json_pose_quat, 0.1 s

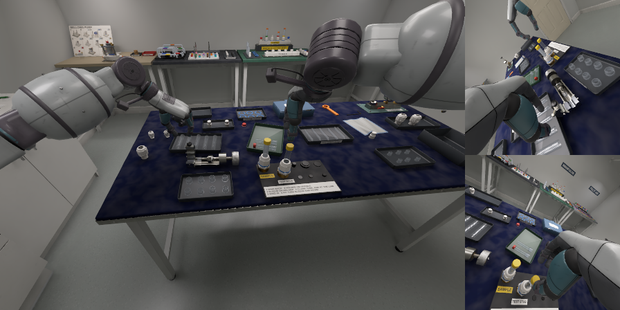R 718 -190 201, 0 0 -100, 97 -26 0, 42, tips 21 27 153, 34 89 155, 9 89 155. L 850 181 111, 21 1 -98, -2 100 1, 17, tips 21 -32 153, 23 -84 155, 8 -54 92. Base. Head -1 40. Camera 257 -2 495, 76 -2 -65, -2 -100 0
{"right": {"position": [0.718, -0.190, 0.201], "rotation": [0.001, -0.793, -0.609, -0.001], "gripper": 0.042, "thumb": [0.021, 0.027, 0.153], "index": [0.034, 0.089, 0.155], "middle": [0.009, 0.089, 0.155]}, "left": {"position": [0.850, 0.181, 0.111], "rotation": [0.103, -0.010, 0.995, 0.005], "gripper": 0.017, "thumb": [0.021, -0.032, 0.153], "index": [0.023, -0.084, 0.155], "middle": [0.008, -0.054, 0.092]}, "base": [0.000, 0.000, 0.000], "head": [-0.023, 0.703]}

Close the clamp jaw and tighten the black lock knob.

{"right": {"position": [0.721, -0.185, 0.211], "rotation": [0.001, -0.793, -0.609, 0.000], "thumb": [0.022, 0.027, 0.154]}, "left": {"position": [0.851, 0.181, 0.111], "index": [0.022, -0.085, 0.155], "middle": [0.008, -0.054, 0.093]}, "head": [-0.026, 0.704]}
